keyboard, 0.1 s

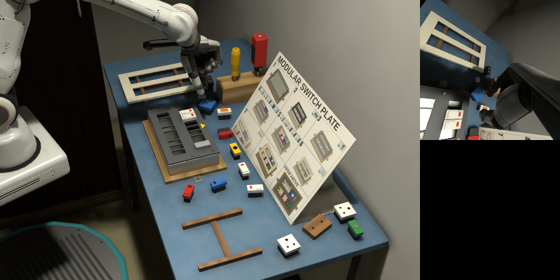R -31 1020 1377, 22 96 -19, 14 16 98, 22, tips 21 36 177, 22 97 178, 9 62 105, -14 57 94, -30 56 85. Base. Camera 1155, 0 67 74, 100 1 0

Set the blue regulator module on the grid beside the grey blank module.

> r9 e1 z8 thumb 0 -5 0 index 0 5 0
